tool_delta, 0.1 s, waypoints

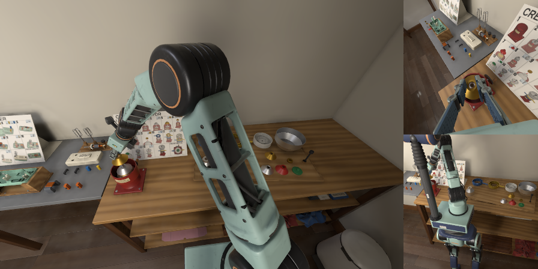R -394 516 443, -56 81 16, 28 0 96, 27. Base. Camera 761, 0 67 74, 100 0 0

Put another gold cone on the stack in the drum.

R499501499500500500494 B499500500
